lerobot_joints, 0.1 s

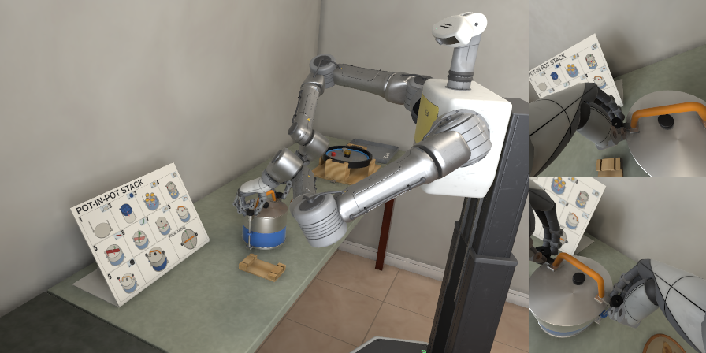R joints 86 53 -104 119 -140 69 -54, 550 -169 142, 5 14 -99, 93 -37 -1, 16, tips 16 32 134, 26 64 135, 6 65 135, -11 44 68. L joints 56 32 -74 108 24 -76 89, 625 -15 144, 0 -14 -99, -100 7 -1, 16, tips 17 -38 132, 25 -67 134, 7 -73 134, -11 -44 67. Torso joints 795. Base. Camera 440 1290 822, 10 -92 -39, -99 -13 4
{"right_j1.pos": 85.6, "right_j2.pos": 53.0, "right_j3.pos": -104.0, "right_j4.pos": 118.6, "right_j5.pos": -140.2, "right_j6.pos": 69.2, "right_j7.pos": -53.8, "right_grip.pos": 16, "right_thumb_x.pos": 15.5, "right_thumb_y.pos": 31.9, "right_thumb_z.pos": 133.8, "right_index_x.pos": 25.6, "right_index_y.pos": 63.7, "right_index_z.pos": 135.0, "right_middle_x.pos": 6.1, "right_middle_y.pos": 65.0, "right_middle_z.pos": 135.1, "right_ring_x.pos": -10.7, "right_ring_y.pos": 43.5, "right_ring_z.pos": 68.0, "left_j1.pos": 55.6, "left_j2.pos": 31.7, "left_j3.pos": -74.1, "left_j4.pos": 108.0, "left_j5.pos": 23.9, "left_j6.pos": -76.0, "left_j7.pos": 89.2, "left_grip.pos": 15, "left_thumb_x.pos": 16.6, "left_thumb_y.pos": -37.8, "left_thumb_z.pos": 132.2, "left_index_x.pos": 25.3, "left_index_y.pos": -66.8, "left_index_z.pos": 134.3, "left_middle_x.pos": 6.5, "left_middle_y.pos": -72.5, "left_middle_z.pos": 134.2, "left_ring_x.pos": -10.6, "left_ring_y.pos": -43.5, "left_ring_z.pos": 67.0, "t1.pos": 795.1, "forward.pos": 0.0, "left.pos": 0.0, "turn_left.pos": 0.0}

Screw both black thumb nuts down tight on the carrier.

{"right_j1.pos": 83.3, "right_j2.pos": 46.7, "right_j3.pos": -99.0, "right_j4.pos": 113.5, "right_j5.pos": -131.0, "right_j6.pos": 85.8, "right_j7.pos": -37.7, "right_grip.pos": 0, "right_thumb_x.pos": 18.9, "right_thumb_y.pos": 64.1, "right_thumb_z.pos": 121.1, "right_index_x.pos": 22.8, "right_index_y.pos": 48.5, "right_index_z.pos": 129.2, "right_middle_x.pos": 5.6, "right_middle_y.pos": 49.0, "right_middle_z.pos": 127.3, "right_ring_x.pos": -10.7, "right_ring_y.pos": 43.5, "right_ring_z.pos": 65.6, "left_j1.pos": 59.4, "left_j2.pos": 37.9, "left_j3.pos": -77.0, "left_j4.pos": 106.9, "left_j5.pos": 35.7, "left_j6.pos": -55.2, "left_j7.pos": 66.3, "left_grip.pos": 0, "left_thumb_x.pos": 17.6, "left_thumb_y.pos": -57.1, "left_thumb_z.pos": 125.3, "left_index_x.pos": 23.7, "left_index_y.pos": -56.8, "left_index_z.pos": 131.3, "left_middle_x.pos": 6.5, "left_middle_y.pos": -61.0, "left_middle_z.pos": 130.7, "left_ring_x.pos": -10.6, "left_ring_y.pos": -44.0, "left_ring_z.pos": 64.0, "t1.pos": 795.1, "forward.pos": 0.0, "left.pos": 0.0, "turn_left.pos": 0.0}
